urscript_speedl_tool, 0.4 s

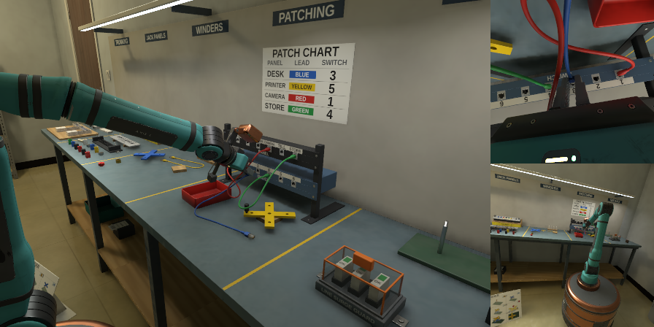R 10 359 1001, 52 61 59, -75 0 66, 12. Base. Camera 1284, 0 31 95, 100 0 0

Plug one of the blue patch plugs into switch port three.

speedl(in_tool([-0.015, -0.005, 0.021, -0.01, -0.01, -0.01]), a=5)
rq_move(255)
set_base([0.000, 0.000, 0.000])
